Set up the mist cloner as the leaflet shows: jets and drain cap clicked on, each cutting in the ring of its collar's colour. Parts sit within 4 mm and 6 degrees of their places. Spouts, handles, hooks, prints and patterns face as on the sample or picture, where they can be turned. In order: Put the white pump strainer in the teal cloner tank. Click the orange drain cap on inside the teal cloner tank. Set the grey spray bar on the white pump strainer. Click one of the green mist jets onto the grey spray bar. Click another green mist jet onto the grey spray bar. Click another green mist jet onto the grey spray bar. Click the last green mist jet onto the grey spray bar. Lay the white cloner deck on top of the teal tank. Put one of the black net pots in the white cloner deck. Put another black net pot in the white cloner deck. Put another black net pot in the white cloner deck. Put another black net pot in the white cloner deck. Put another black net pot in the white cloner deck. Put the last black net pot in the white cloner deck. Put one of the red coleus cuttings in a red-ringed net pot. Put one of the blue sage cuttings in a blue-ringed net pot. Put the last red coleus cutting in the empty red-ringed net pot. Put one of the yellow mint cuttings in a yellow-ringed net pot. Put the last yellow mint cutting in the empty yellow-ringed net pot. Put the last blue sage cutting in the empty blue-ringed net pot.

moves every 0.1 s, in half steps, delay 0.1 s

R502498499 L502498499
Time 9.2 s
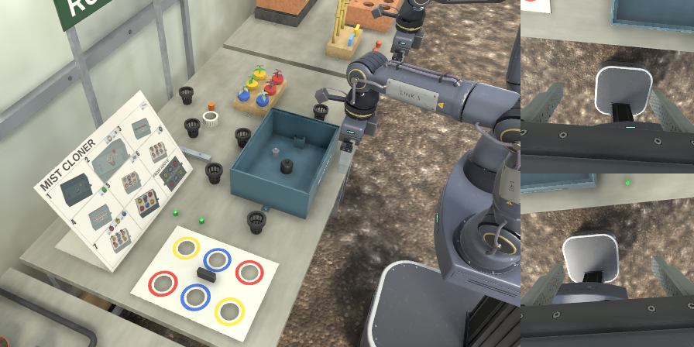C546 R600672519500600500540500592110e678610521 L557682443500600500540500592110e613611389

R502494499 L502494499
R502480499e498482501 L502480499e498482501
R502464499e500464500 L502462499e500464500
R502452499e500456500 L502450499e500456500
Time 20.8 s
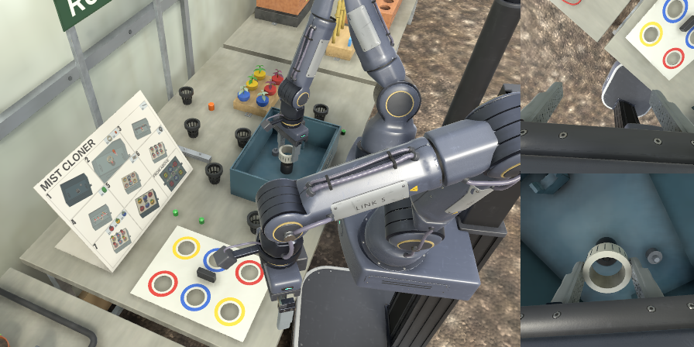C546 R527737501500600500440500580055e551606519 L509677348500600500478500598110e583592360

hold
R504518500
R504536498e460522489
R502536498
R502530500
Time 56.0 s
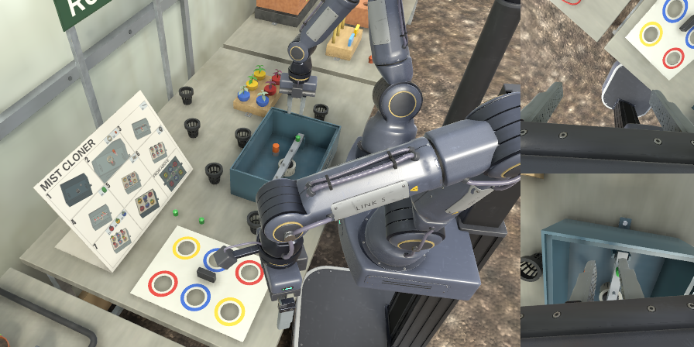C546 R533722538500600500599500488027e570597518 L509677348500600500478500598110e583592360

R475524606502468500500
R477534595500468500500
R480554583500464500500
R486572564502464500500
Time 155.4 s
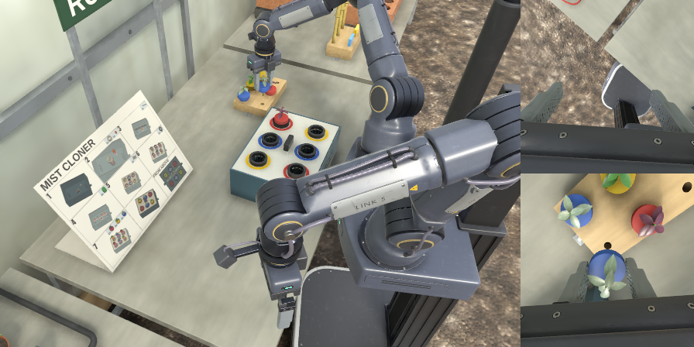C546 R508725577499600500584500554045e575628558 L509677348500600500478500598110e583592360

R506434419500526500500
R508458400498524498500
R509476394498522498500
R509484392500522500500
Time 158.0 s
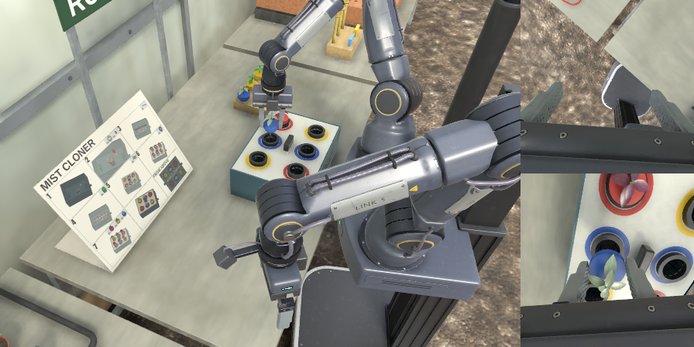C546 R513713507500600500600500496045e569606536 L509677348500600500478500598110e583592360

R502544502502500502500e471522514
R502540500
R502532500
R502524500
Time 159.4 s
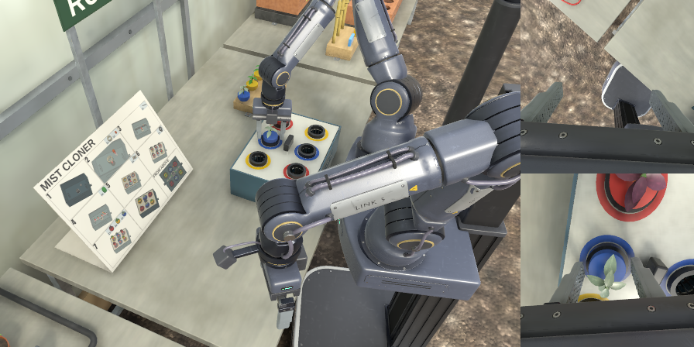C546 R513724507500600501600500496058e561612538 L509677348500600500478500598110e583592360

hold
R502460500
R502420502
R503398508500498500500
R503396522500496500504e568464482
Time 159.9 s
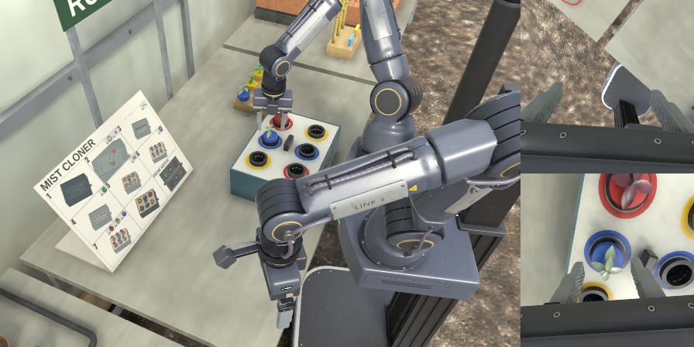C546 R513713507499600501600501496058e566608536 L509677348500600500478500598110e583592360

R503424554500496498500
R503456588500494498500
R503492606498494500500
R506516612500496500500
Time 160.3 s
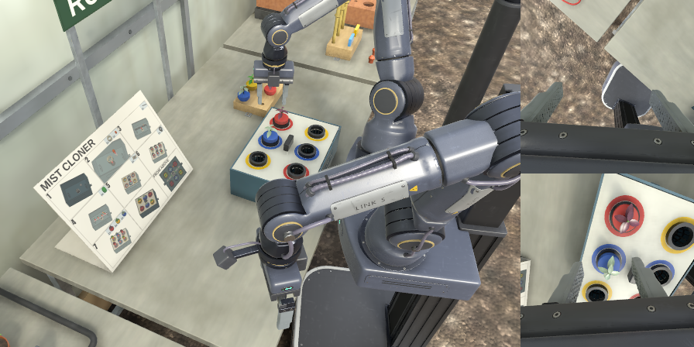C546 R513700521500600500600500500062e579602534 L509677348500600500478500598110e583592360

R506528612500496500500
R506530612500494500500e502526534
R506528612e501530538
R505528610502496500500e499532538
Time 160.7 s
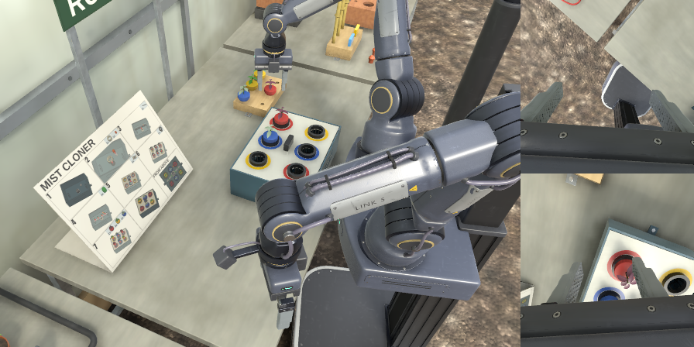C546 R514706545500600499600500503062e581605539 L509677348500600500478500598110e583592360

R505528610502496500500e495534541
R505528608502496500500e495538541
R505528606502496502500
R505530606500494502500
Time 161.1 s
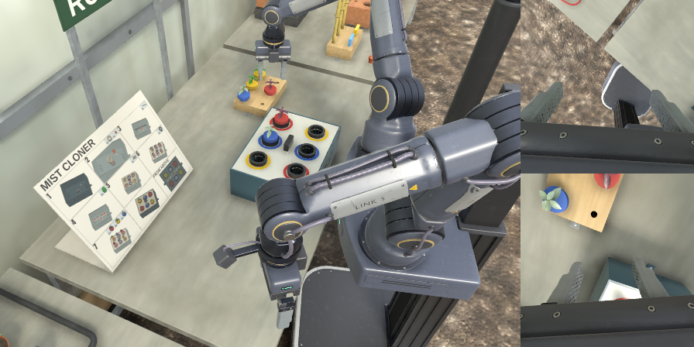C546 R515712569500600500600500506062e580613548 L509677348500600500478500598110e583592360

R505534606500494500500
R506542598502496500500
R503554574502496500500
R504558548e490556531
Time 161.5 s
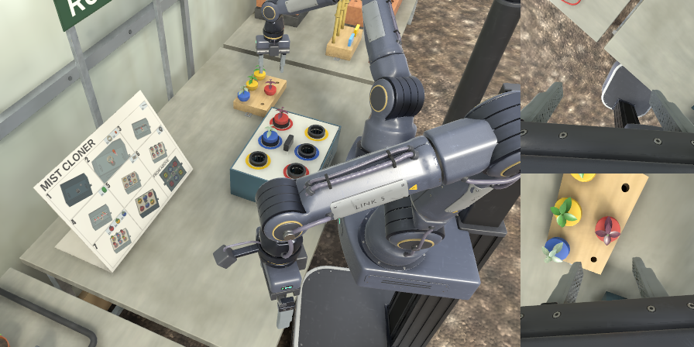C546 R516721591500600500599500510062e577625557 L509677348500600500478500598110e583592360

R503538522e496534519
R503512506500498502500
R500496498
hold
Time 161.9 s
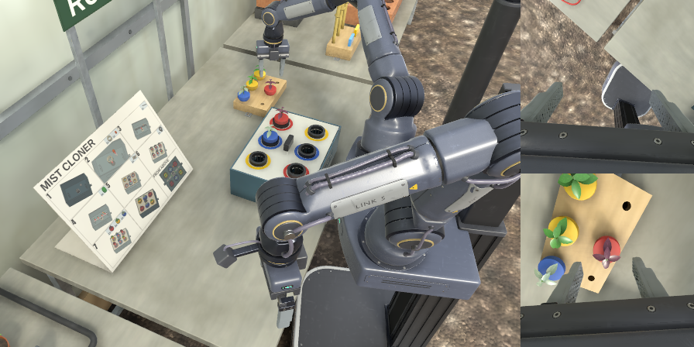C546 R516727596500600500599500512062e576632561 L509677348500600500478500598110e583592360

hold
hold
R502498498
R501498496
hold
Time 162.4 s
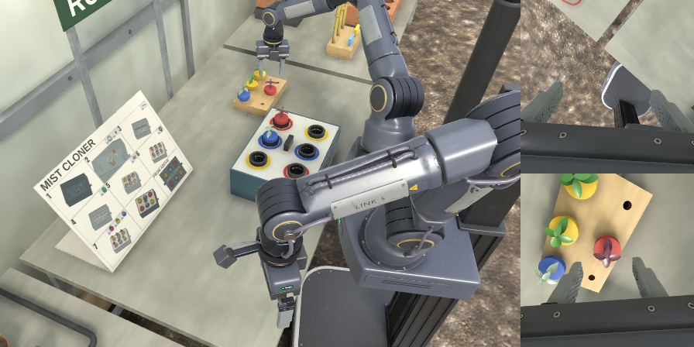C546 R516727595500600500599500512062e576632561 L509677348500600500478500598110e583592360

hold
hold
R502520500
R502544502
R502552500
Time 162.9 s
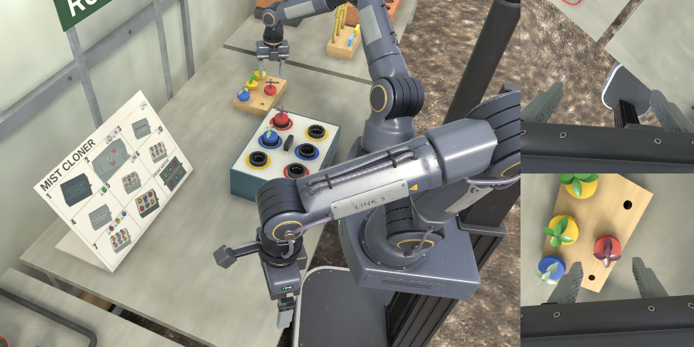C546 R516729595500600500599500512062e576633561 L509677348500600500478500598110e583592360

R500546500
R502544498
R502540498502500500481
R502524498
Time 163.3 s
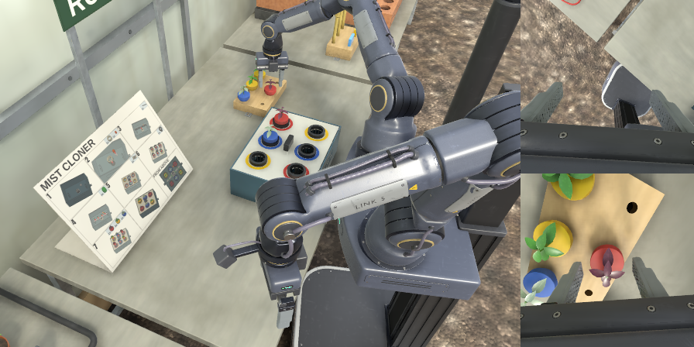C546 R516739595500600500599500512062e573639564 L509677348500600500478500598110e583592360

R502510498500500500500
hold
hold
R502498500500500500497
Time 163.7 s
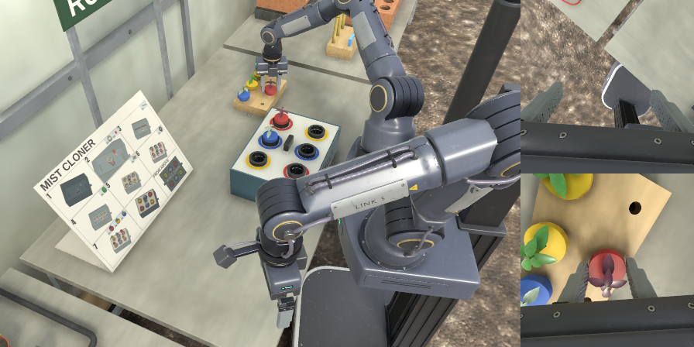C546 R516744595500600500599500512045e573641564 L509677348500600500478500598110e583592360

hold
hold
R502458498
R502420496500498500500e520458485
R507408489500484500500
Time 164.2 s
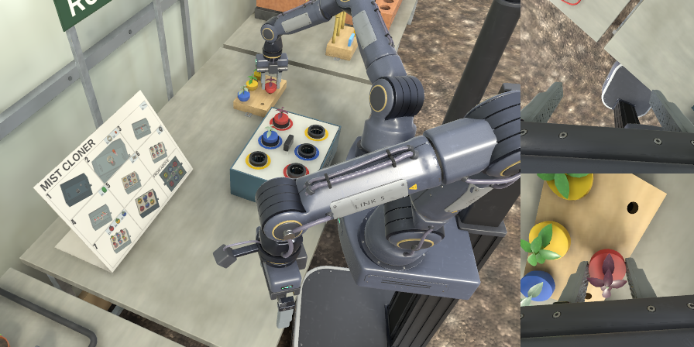C546 R516738595500600500599500512045e573639563 L509677349500600500478500598110e583592360

R514418482500468500500
R516424480500462500500
R518424480500460500500
R515424478500460500500
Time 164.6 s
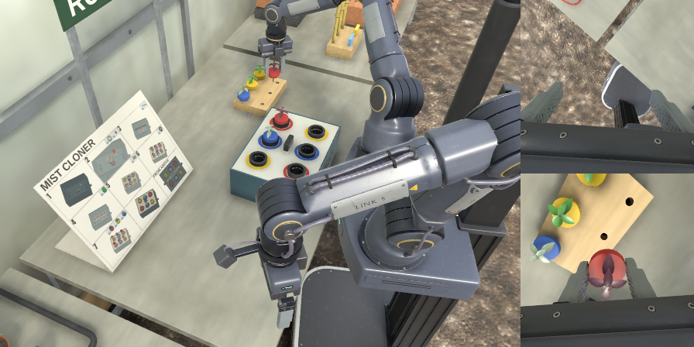C546 R518721592500600500594500534045e579628559 L509677348500600500478500598110e583593360

R515426476500460500500
R514432470500462500500e530464478
R514438466500460500500
R515450460500462500500
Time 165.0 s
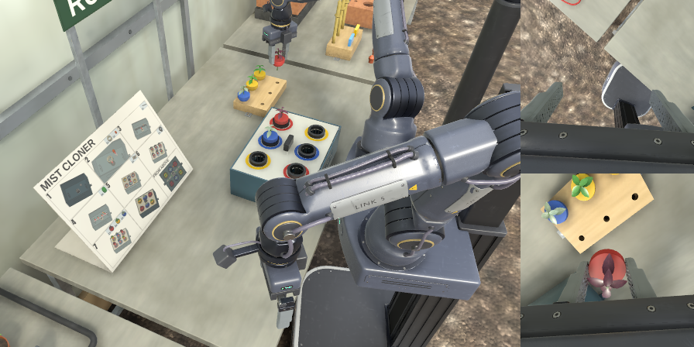C546 R521706586500600501580500560045e585618554 L509677348500600500478500598110e583592360

R515458454500462498500
R512468446500460498500
R511478438498460500500
R510488432498462500500
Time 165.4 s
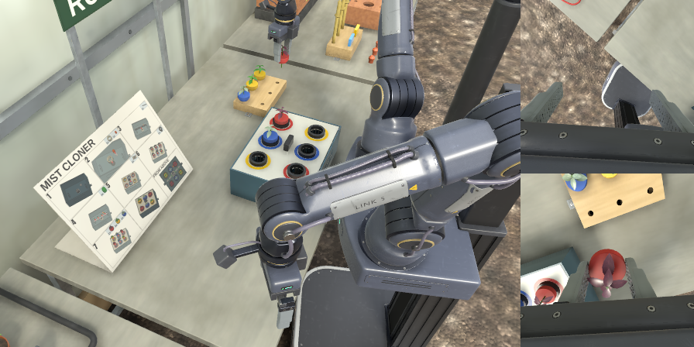C546 R524698576500600501558499581045e590611547 L509677348500600500478500598110e583592360

R509494426500460500500
R507500425500462500500
R507504423500462500500e511484478
R508506418500460500500
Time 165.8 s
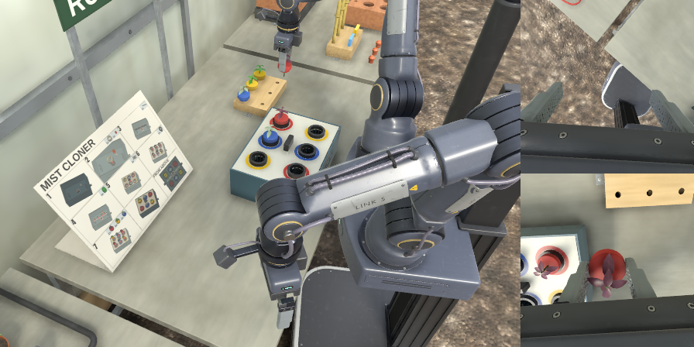C546 R525697560500600500533500595045e593605541 L509677348500600500478500598110e583592360

R508506420500460500500
R508504418498460500500
R506504419498460500500
R506504421500462500500
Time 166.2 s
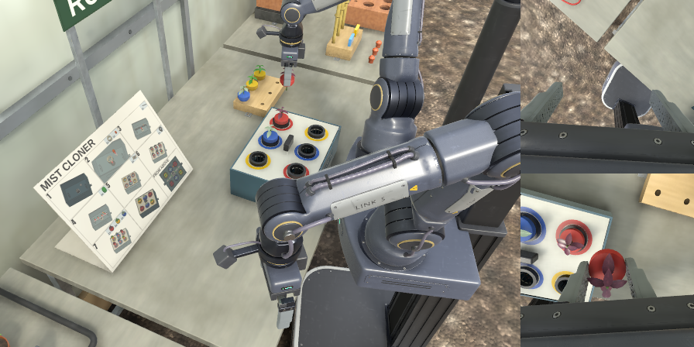C546 R526698543500600500503500600045e594602536 L509677348500600500478500598110e583592360

R507506423500462500500
R508506420500460500500e498498496
R508504418498460500500
R508504420498460500500
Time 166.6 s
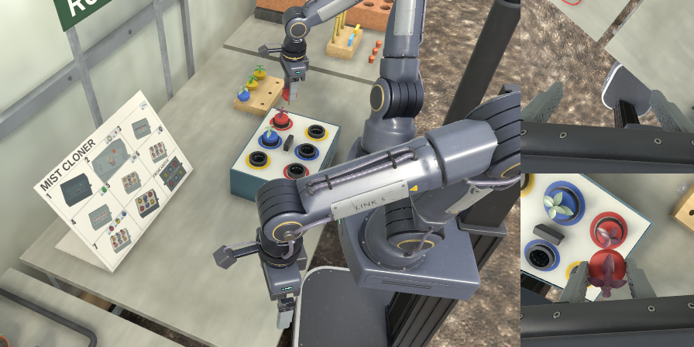C546 R527700528500600501477499597045e594600533 L509677348500600500478500598110e583592360

R506506421500460500500
R506506421500462500500
R508506418500462500500
R508506420498460498500
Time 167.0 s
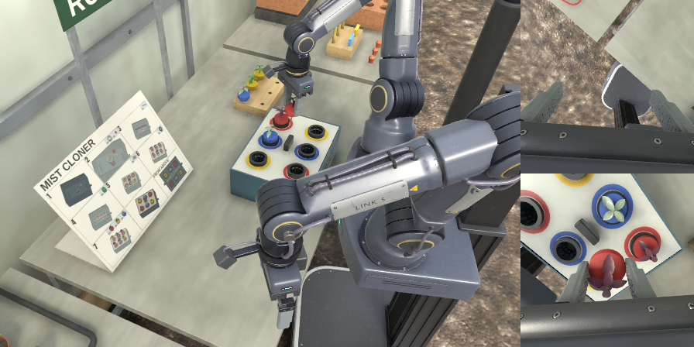C546 R529701508500600501447499585045e591600534 L509677348500600500478500598110e583592360

R507506423498460498500e453524528
R506506421498460500500e444526523
R508506420500462500500e435524516
R507508425500462500500e429526509
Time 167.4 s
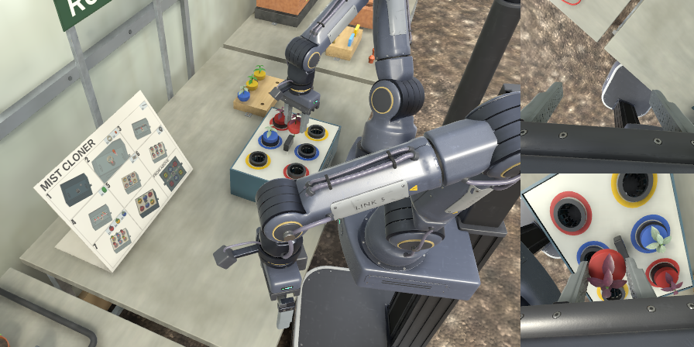C546 R530703491500600500424500565045e581605538 L509677348500600500478500598110e583592360

R508512431500462500500e424528503
R506520437498460500500
R506528447498460500500
R506536463500466500500
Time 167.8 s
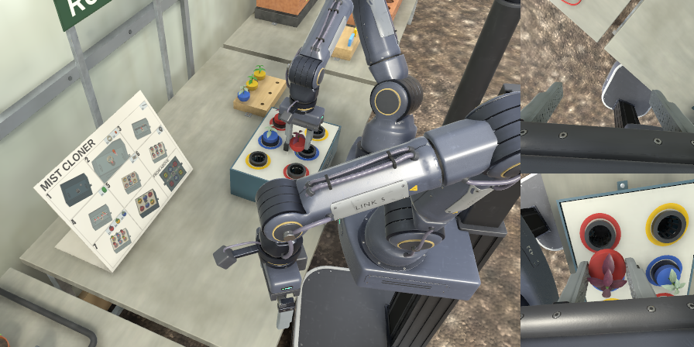C546 R531706477500600500408500540045e564611539 L509677348500600500478500598110e583592360

R503538477500472500500
R503522490498484500500
R504508498
R502500502500500502500
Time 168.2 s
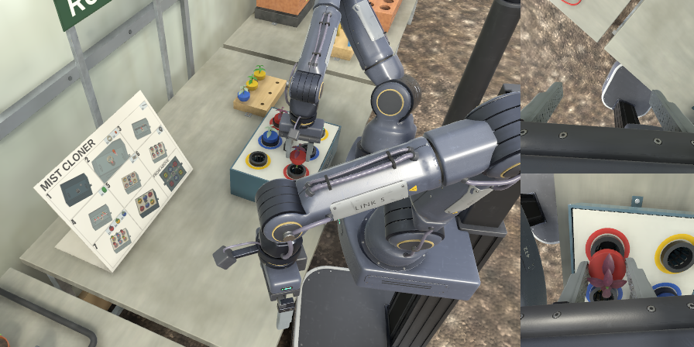C546 R531713472501600500403501524045e553616538 L509677348500600500478500598110e583592360

hold
R502498500500500500500
R502502502
R502518502
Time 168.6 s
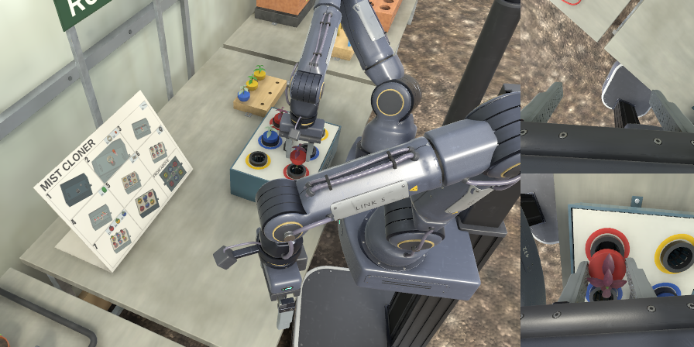C546 R531713472500600500403500524045e553616538 L509677348500600500478500598110e583592360

R502536502
R500542500
R500538500
R502532500e474524499
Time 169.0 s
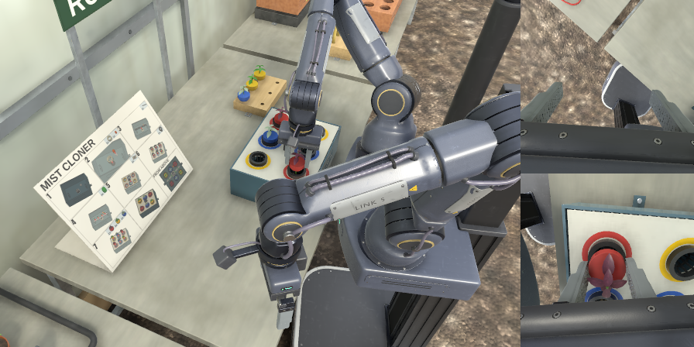C546 R531720473500600500403500524045e549620537 L509677348500600500478500598110e583592360

R504526500
hold
R502504500
R502502500
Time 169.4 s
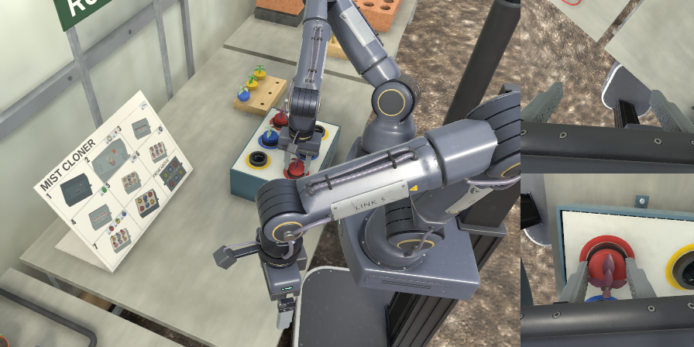C546 R531724473500600500403500524045e545623537 L509677348500600500478500598110e583592360

hold
R502502500500500500513
R502500500
R500498500
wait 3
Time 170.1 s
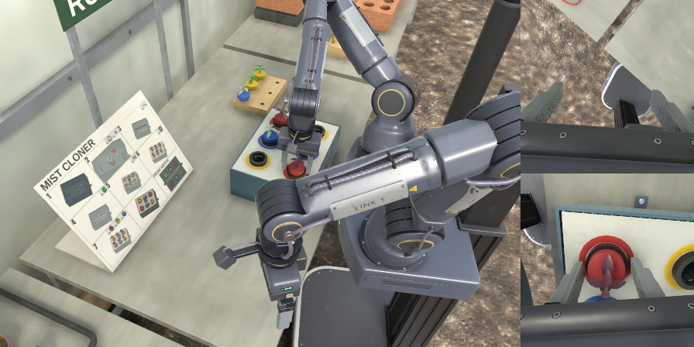C546 R531724473500600500403500524058e544623537 L509677348500600500478500598110e583592360

R502498500
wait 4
R502500502
hold
hold
hold
R502462502
R502424502
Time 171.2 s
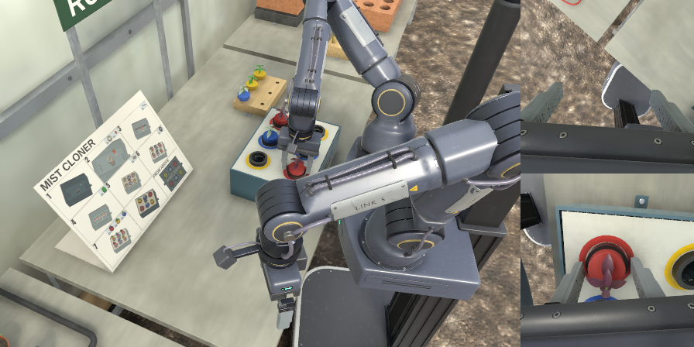C546 R531724473500600500403500524058e545623537 L509677348500600500478500598110e583592360

R503400506e576448509
R500398516500502500505e586454512
R494418549500504500500e597462520
R490448580500504500500e602474524
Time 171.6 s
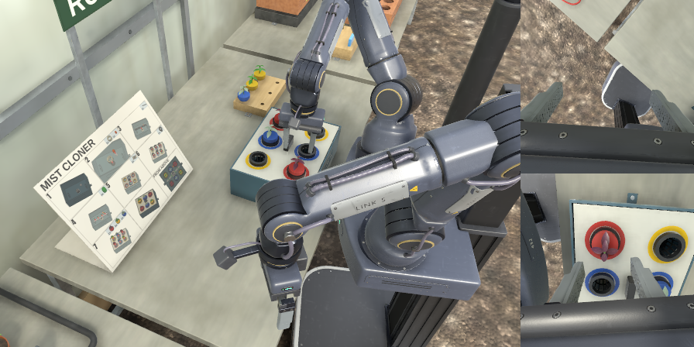C546 R531703475499600500403499525058e560613538 L509677348500600500478500598110e583592360

R486480600500504500500e590488525
R485506609500504500500e571500524
R483518609500504500500e553510524
R483522607502504500500e541514523
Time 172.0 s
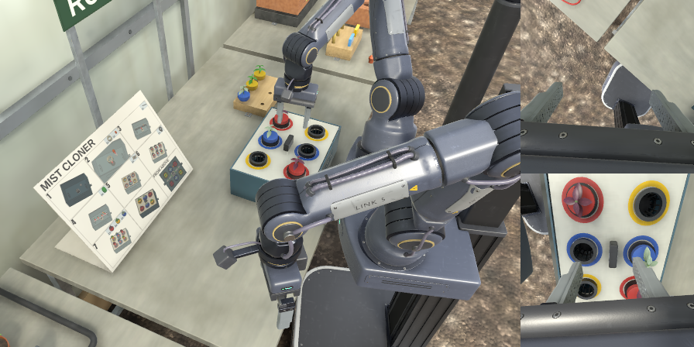C546 R528700494500600500404500527063e579610544 L509677348500600500478500598110e583592360

R483522609e535518524
R483522607500502500500e527522525
R485522605500504500500e521526526
R485522605e517528526
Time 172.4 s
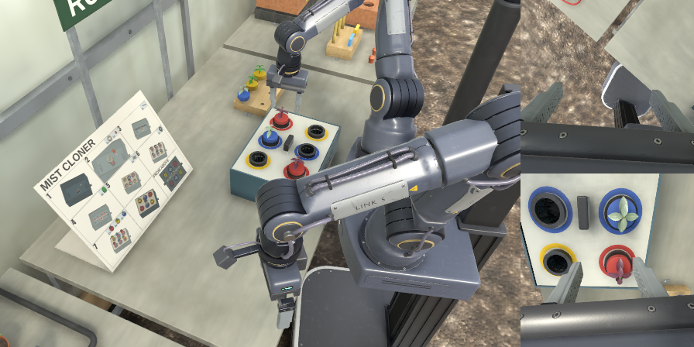C546 R524705517500600500404500529063e587614549 L509677348500600500478500598110e583592360

R483524609502504502500e514532529
R483522607e508534529
R483522605502504500500e503536528
R483522605e499540528
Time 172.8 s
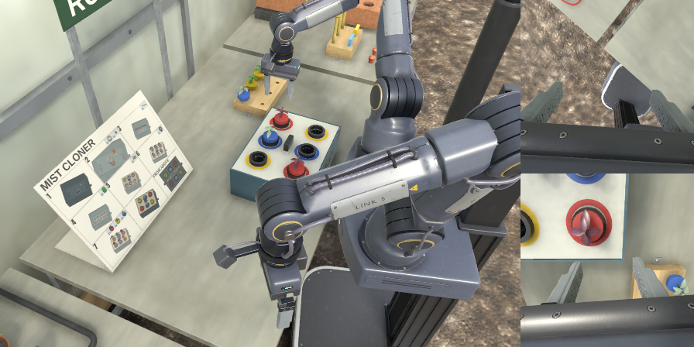C546 R519711543500600500405500532063e590621556 L509677348500600500478500598110e583592360

R483522605500504500500e497542527
R483522607e493542527
R483522607502504502500e489546526
R484520603e485548524
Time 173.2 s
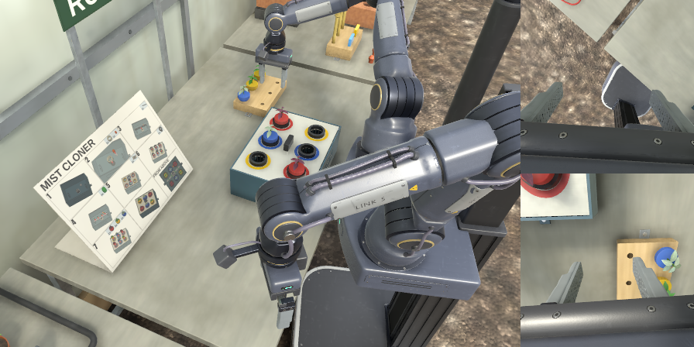C546 R516715564500600499406501534063e589630562 L509677348500600500478500598110e583592360

R483522605502502500500
R483522607500504500500
R483522607
R483520605502504502500
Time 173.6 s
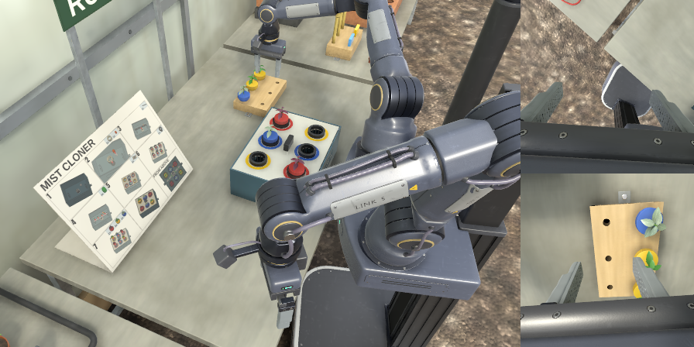C546 R512721590500600499407501537063e585641567 L509677348500600500478500598110e583592360

R480518603e449562510
R480518601502502502500e438570506
R483518593502502500500
R487514576502502500500
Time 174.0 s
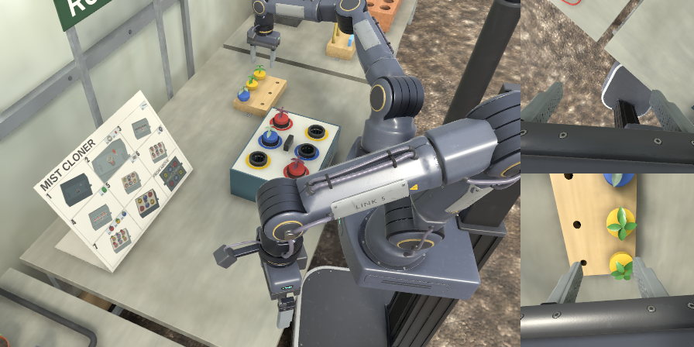C546 R508726612500600499408500538063e574654569 L509677348500600500478500598110e583592360

R493506541
R497500512
hold
hold
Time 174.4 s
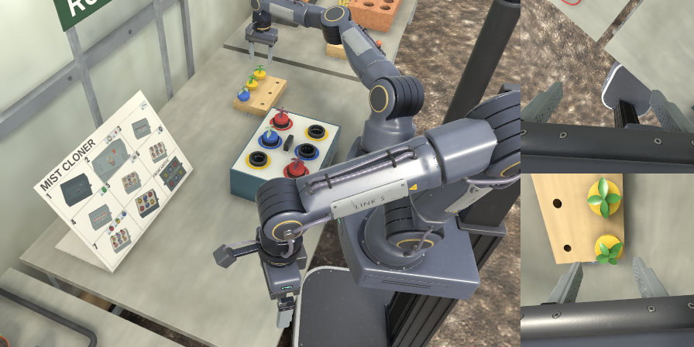C546 R507728620500600500408500539063e563662567 L509677348500600500478500598110e583592360

hold
hold
R500496496
R500496496
R500496496
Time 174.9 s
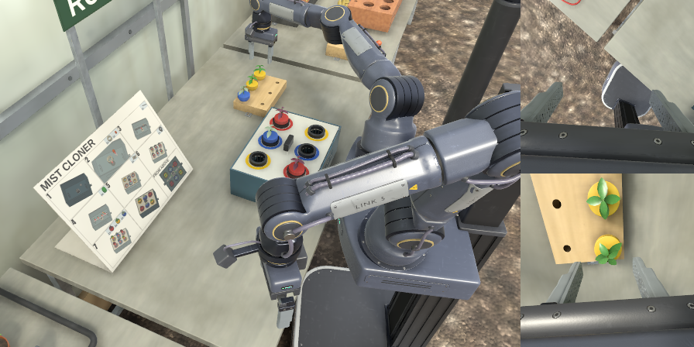C546 R506727620500600500408500539063e563662567 L509677348500600500478500598110e583592360

hold
hold
hold
R502522498
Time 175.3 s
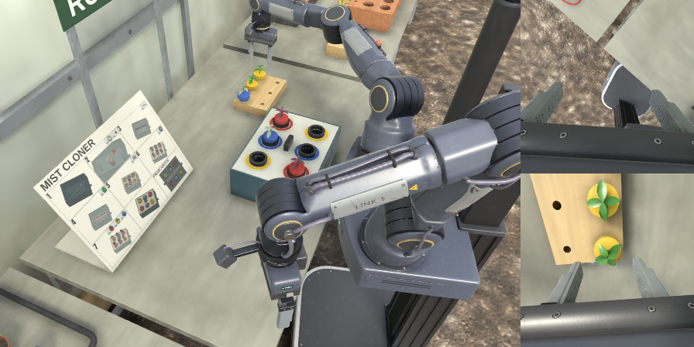C546 R506727620500600500408500539063e563661567 L509677348500600500478500598110e583592360

R500544500
R502554500
R502548500
R502544498
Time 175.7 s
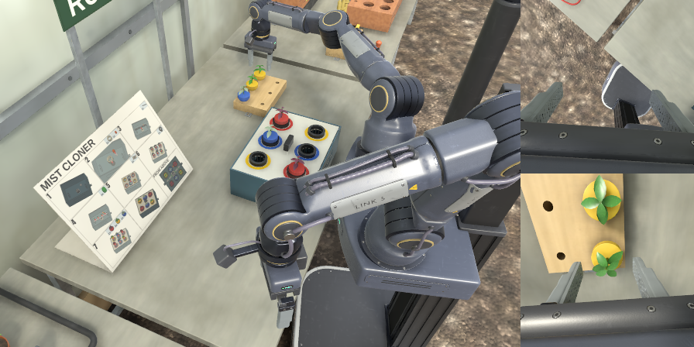C546 R506736620500600500408500539063e563666567 L509677348500600500478500598110e583592360

R500540498500502500480
R502522498
R502508498
hold
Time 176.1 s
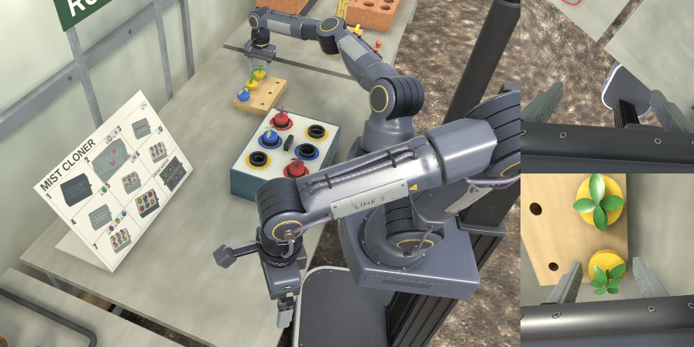C546 R506744620500600500408500540057e561670566 L509677348500600500478500598110e583592360

hold
hold
R502460498
R500422498500502502497
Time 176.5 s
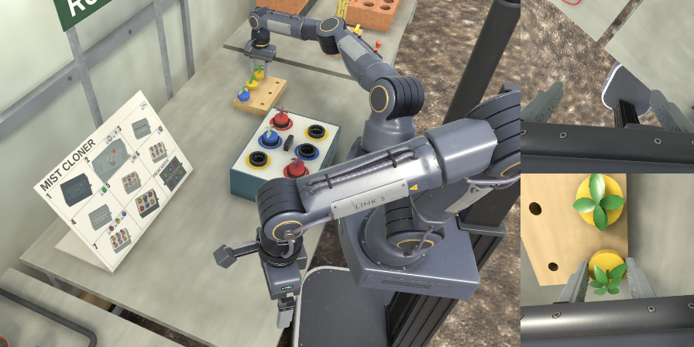C546 R506743620500600500408501540045e561671566 L509677348500600500478500598110e583592360

R495402491500514502500
R488402481500528500500e501452494
R485402474500536500500
R484410468500538500500
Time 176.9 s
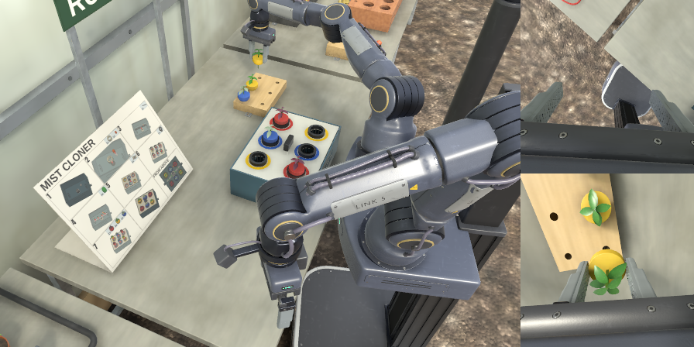C546 R504725618500600500413500549045e563660566 L510677348500600500478500598110e583592360

R489422459500538500500
R492436449498538500500
R494450436498538500500
R497464426500538500500e534454496
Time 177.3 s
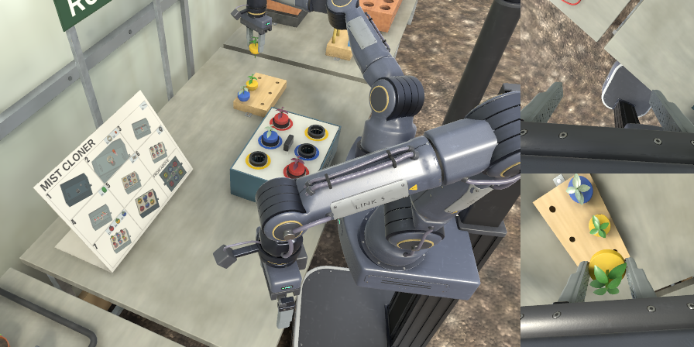C546 R501707608500600500433500574045e566648565 L509677348500600500478500598110e583592360

R499480411500538500500e538456495
R502490405498538500500e533456492
R504496401498538500500e527456489
R504498399498538500500e520458485
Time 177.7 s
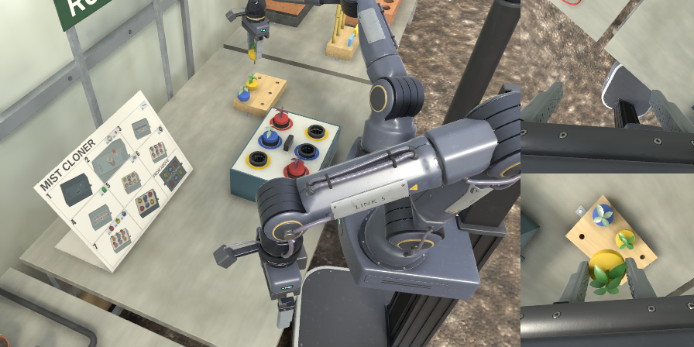C546 R500704592500600500453500588045e573638563 L509677348500600500478500598110e583592360

R503498395498538500500e514460482
R503498395500538500500e510462481
R504498397500538500500e504466479
R502498397498538500500
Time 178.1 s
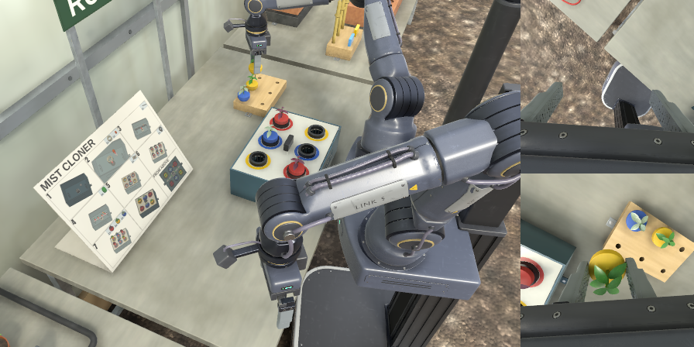C546 R501704567500600501483499599045e577629559 L509677348500600500478500598110e583592360

R504498397498538500500
R504498397498538500500
R504498397500538500500e487474475
R504498399500538500500e483480478
